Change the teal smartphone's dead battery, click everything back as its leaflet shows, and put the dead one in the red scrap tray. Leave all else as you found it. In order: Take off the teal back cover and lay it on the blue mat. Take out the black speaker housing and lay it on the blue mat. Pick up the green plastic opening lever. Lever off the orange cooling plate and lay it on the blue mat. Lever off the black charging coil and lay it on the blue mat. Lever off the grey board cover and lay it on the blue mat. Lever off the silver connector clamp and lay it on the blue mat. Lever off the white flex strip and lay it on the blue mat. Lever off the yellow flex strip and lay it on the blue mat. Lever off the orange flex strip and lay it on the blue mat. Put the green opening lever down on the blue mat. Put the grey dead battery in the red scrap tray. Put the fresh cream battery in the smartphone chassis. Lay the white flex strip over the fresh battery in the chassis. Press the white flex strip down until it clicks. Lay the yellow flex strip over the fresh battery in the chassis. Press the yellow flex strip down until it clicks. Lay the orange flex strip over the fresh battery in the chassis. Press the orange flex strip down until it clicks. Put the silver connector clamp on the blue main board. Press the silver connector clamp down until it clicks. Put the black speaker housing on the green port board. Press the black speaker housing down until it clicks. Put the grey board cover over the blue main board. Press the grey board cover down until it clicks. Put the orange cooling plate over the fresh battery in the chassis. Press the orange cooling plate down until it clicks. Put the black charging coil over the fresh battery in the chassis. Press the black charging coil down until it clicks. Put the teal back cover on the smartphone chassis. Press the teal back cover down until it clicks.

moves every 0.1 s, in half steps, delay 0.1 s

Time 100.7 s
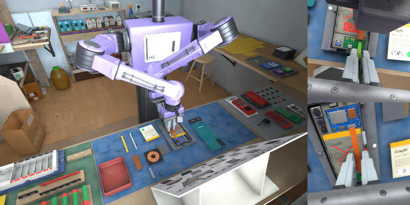C539 R518650389500600500409500459015e441563395 L511646406518589458408500460010e571552433

L501490494
L501490494
L498492499
L499494502
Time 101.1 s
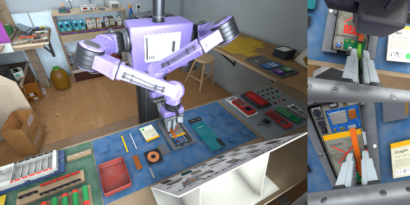C539 R518650388500600500409500459015e441562395 L511645405519588457408500460010e571551434

hold
hold
L500498500
R500500500500500500493
hold
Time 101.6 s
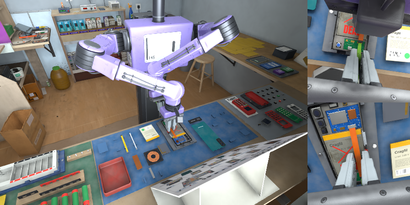C539 R518650388500600500409500459015e441562395 L511644405519588457408500460010e571551434

hold
hold
R500500500500500500497
R500500500500500500506
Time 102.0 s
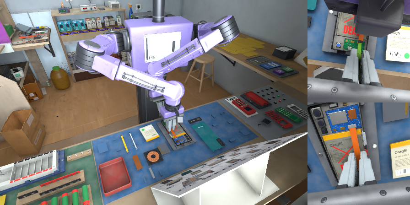C539 R518650388500600500409500459009e441563395 L511644405519588457408500460010e572551434

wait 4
R500496500
R497490501
R488482497
R475474492
R443476482498500499500
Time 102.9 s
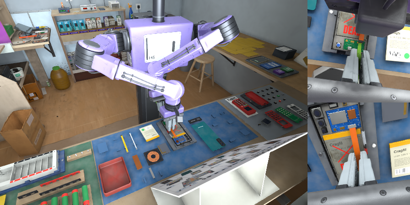C539 R518649388500600500409500459009e440562396 L511644405519588457408500460010e571551434

R412482471
R383490463497500498500 L499498502
R368496456496500500500 L500494504
R359502456496500500500 L504486509497500498500
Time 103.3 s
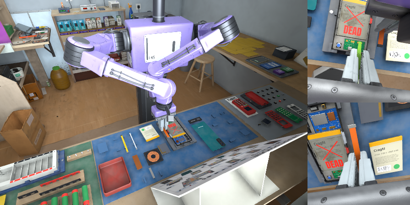C539 R504646384501600498409501459009e424559399 L511644405519588457408500460010e572551434

R357502455496500500500e379512554 L511476513490500497500
R355502453494500499500 L521466515487500495500
R355504453 L527460516484498493500
R355506453496500500500 L527462514485498494500
